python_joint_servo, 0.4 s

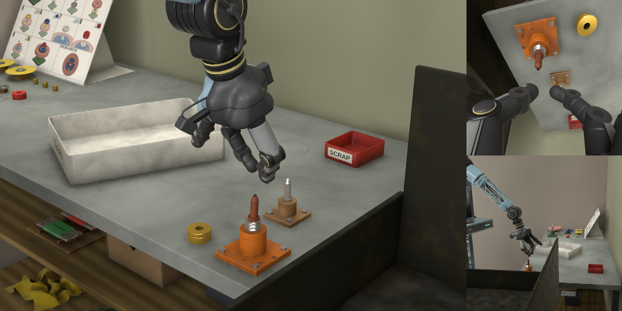R joints 43 45 40 104 -41 25 -76, 790 -141 157, 34 8 -94, -9 99 5, 15, tips 0 -21 176, 30 124 158, 0 18 178, -30 122 159. Torso joints 593. Camera 278 -994 603, 44 80 -40, 87 -49 -1
arm.servo_j([0.759, 0.779, 0.692, 1.820, -0.718, 0.445, -1.333])
arm.gripper.move(0.015)
arm.move_thumb(0.000, -0.021, 0.176)
arm.move_index(0.030, 0.124, 0.158)
arm.move_middle(0.000, 0.018, 0.178)
arm.move_ring(-0.030, 0.122, 0.159)
torso.move(0.593)

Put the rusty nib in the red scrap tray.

arm.servo_j([0.771, 0.783, 0.669, 1.854, -0.734, 0.402, -1.334])
arm.gripper.move(0.024)
arm.move_thumb(0.000, -0.025, 0.176)
arm.move_index(0.030, 0.125, 0.157)
arm.move_middle(0.000, 0.023, 0.178)
arm.move_ring(-0.030, 0.125, 0.156)
